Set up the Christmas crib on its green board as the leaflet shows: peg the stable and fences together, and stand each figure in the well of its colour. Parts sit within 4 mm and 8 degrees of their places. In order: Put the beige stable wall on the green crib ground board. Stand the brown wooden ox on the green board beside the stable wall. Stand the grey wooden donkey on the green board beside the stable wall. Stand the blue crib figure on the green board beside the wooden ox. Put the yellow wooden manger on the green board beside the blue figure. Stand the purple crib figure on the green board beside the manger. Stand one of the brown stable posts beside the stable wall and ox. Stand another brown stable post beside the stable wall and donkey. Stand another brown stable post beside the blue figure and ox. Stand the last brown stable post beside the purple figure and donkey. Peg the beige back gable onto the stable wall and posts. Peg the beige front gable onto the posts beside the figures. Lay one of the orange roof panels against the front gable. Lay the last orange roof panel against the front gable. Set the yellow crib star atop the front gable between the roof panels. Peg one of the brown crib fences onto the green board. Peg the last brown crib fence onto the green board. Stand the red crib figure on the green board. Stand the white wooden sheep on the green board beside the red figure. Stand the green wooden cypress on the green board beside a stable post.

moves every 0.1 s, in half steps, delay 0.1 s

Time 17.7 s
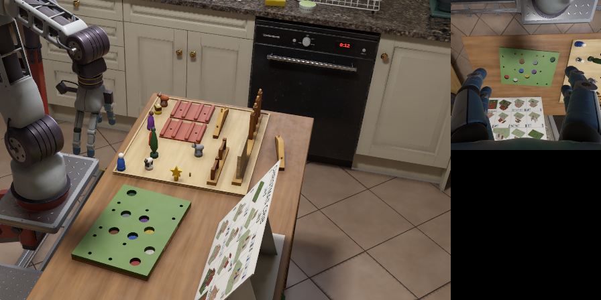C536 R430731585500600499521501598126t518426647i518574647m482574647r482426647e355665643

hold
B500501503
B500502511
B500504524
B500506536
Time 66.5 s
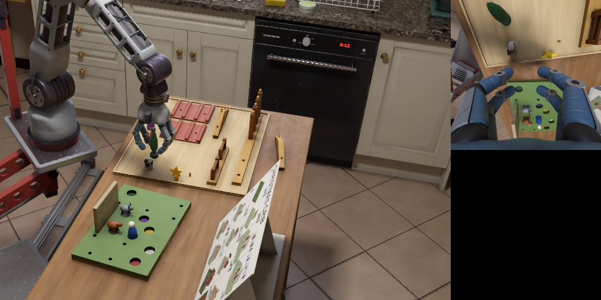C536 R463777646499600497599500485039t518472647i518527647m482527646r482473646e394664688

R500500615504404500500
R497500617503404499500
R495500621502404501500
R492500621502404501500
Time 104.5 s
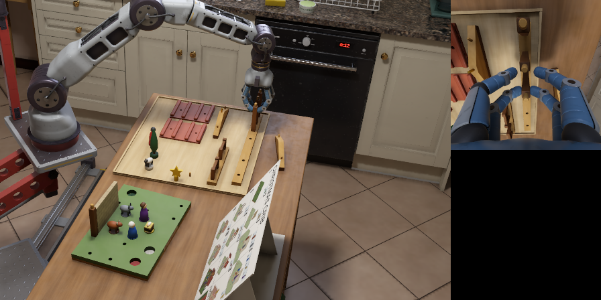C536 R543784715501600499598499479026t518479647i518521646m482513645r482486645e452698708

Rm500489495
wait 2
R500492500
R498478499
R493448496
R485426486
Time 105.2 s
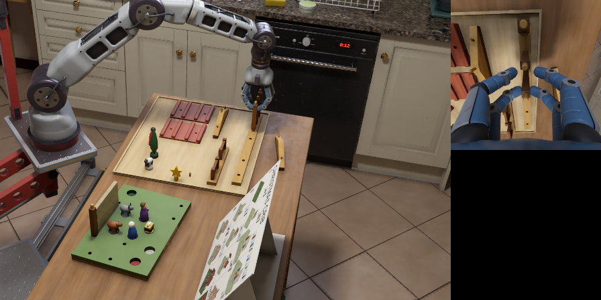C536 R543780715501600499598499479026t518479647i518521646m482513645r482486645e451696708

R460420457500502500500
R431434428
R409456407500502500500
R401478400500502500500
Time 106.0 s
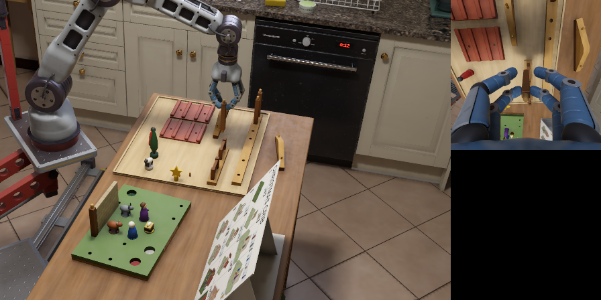C536 R511765682501600499597499476026t518479647i518521646m482513645r482486645e421673694

R399498397500504500500
R399500397
R402500396499504502500
R402500396
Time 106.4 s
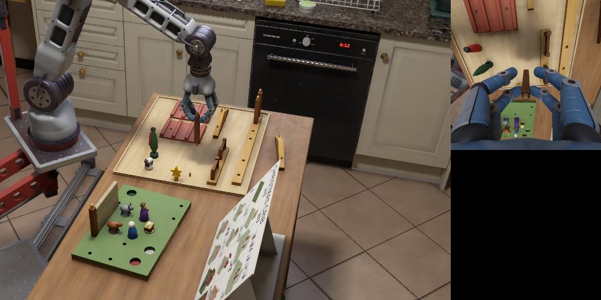C536 R490765661501600500596499474026t518479647i518521646m482513645r482486645e406667689

R400500395499504502500
R399500397499504502500
R401500398499504502500
R402500396
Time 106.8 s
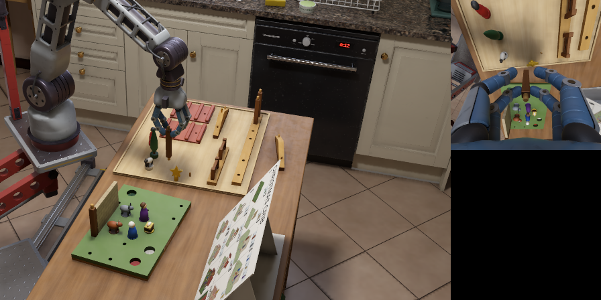C536 R470765641501600500596499471026t518479647i518521646m482513645r482486645e395664686

R400502395499502502500
R402508396497504501500
R406524401
R415542409
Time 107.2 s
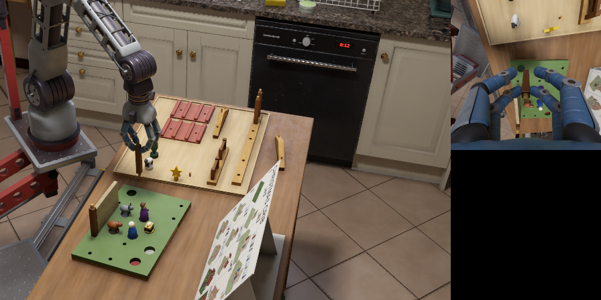C536 R449767620501600499595499469026t518479647i518521646m482513645r482486645e390664682

R439556435
R466556463499502502500
R489544487
R498528496499500502500
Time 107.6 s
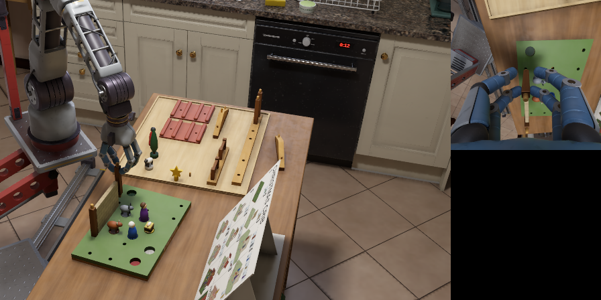C536 R441778611501600500595499468026t518479647i518521646m482513645r482486645e391665675

hold
hold
hold
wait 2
R500502500499500502500
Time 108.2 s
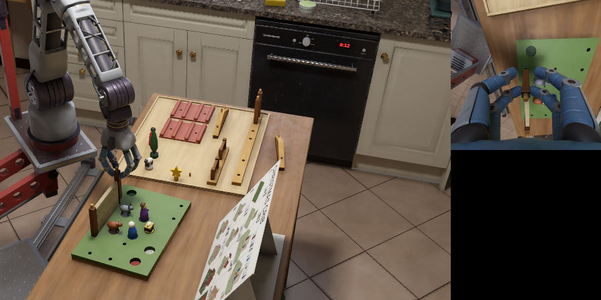C536 R441779611500600499595500469026t518479647i518521646m482513645r482486645e392666675

hold
R500506500
R501506498
R501510498
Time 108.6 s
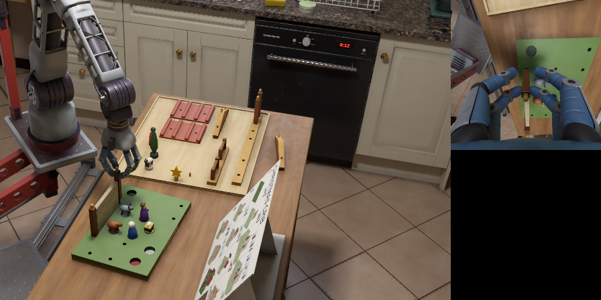C536 R441780611499600499595500469026t518479647i518521646m482513645r482486645e392666674

R500510500
R499512502
R500512500
R500512500
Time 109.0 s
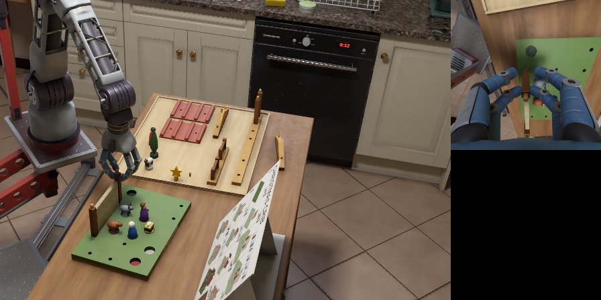C536 R441782611499600499595500469026t518479647i518521646m482513645r482486645e393666673

R500512500
hold
hold
hold
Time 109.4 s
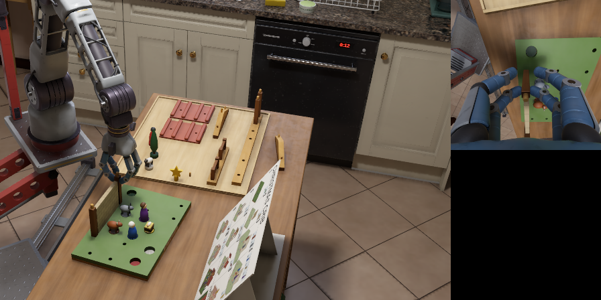C536 R441784611499600499595500469026t518479647i518521646m482513645r482486645e394667672

Rm500492497r500509497
R500498500m500497499r500503499
Rm500501500r500499500
Rt500499500i500501500
Rt500498500i500502500m500501500r500499500
R500498500t500498500
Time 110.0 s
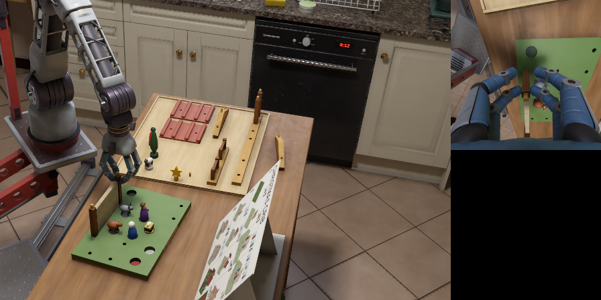C536 R441783611499600499595500469028t518478647i518522646m482515645r482485645e394667673

R500492500t500498500i500502500m500501500r500499500
R502480501t500499500i500501500
R506454509t500501500i500499500
R520436521t500501500m500504500r500496500
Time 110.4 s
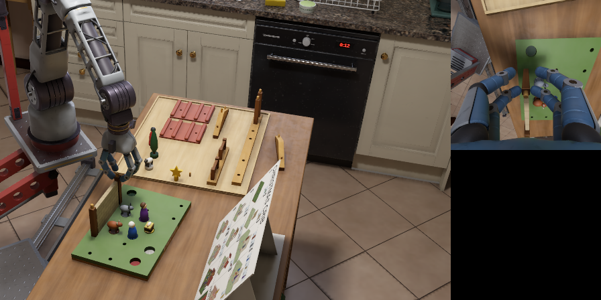C536 R441779611499600499595500469031t518476647i518523646m482515645r482484645e392666675

R549444553i500499500m500506501r500495501
R577468584502498501500m500506501r500495501
R593488605r500496501
R595496609502498501500m500503501
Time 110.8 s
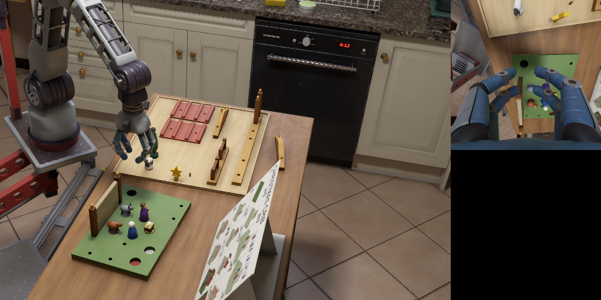C536 R455771626499600499595501469029t518477647i518522646m482521646r482479646e393664682

R597500610501496498500
R597502610
R597502610501496498500
R600502610
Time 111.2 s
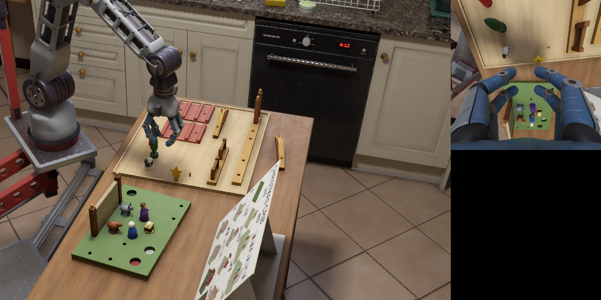C536 R474771648499600498596500472029t518477647i518522646m482522647r482478647e399665686

R600500610501496498500
R598502609
R597502610501496498500
R600502610503496499500
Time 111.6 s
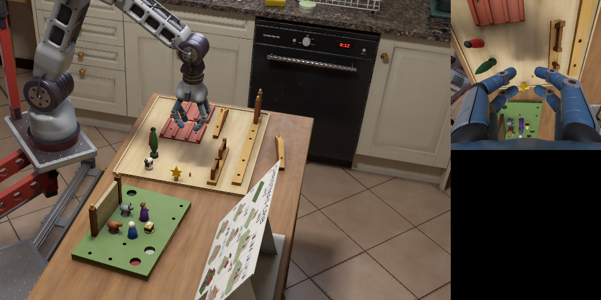C536 R494771670499600498596500474029t518477647i518522646m482523647r482478647e411669691

R599502611503496499500
R598502609501496498500
R597502610
R598500609501496498500
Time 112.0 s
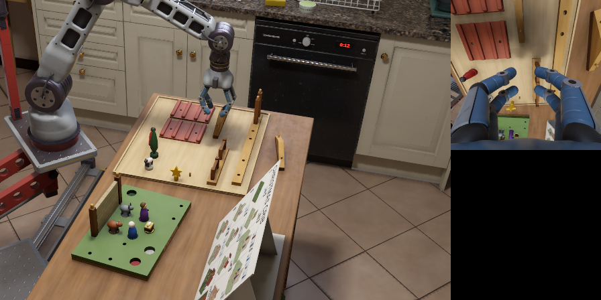C536 R514771692500600499597500476029t518477647i518522646m482523647r482478647e426675698

R598502609
R596500608
R596502608501498498500
R589502603
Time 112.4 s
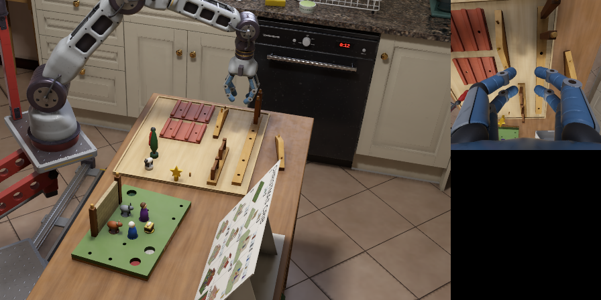C536 R534771714500600499598500478029t518477647i518522646m482523647r482478647e442687707

R573508584501498498500
R554512561
R531514533
R516514517
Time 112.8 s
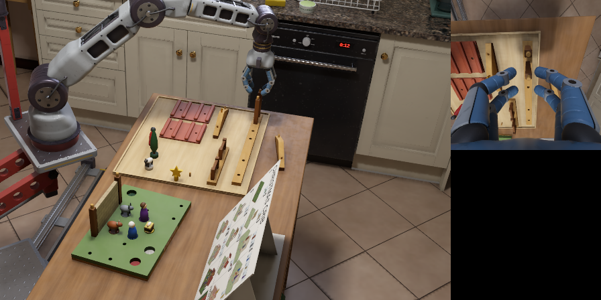C536 R545773727500600499598500479029t518477647i518522646m482523647r482478647e453699713

R504508505
hold
hold
hold
R500512500t500501500i500499500m500498500r500501500
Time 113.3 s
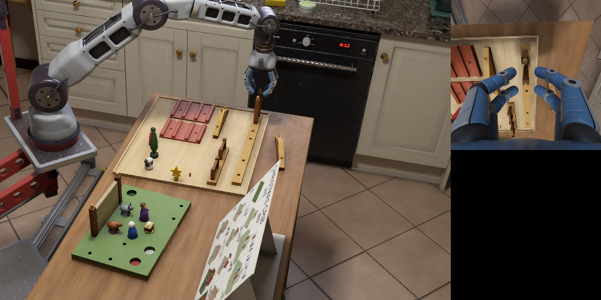C536 R546774728500600499598499479029t518477647i518522646m482523647r482478647e453700714

R500526500t500506498i500493498m500492498r500507498
R500540500t500502500i500500501m500499500r500501500
R498544499t500504499i500496499m500495499r500505499
R499538497t500498501i500502501m500503501r500498501
